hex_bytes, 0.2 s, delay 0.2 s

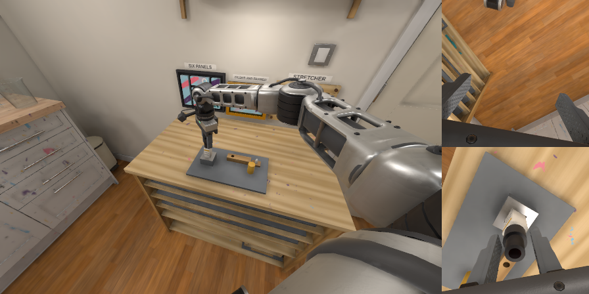R -57 394 488, 0 100 0, -46 0 89, 38. L -363 224 14, 0 100 0, -89 0 -45, 110. Base. Head -27 41. Camera 516, 0 65 76, 100 0 0

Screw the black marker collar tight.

8038017FB8007FF23DA81800800800800800800000800800800800800
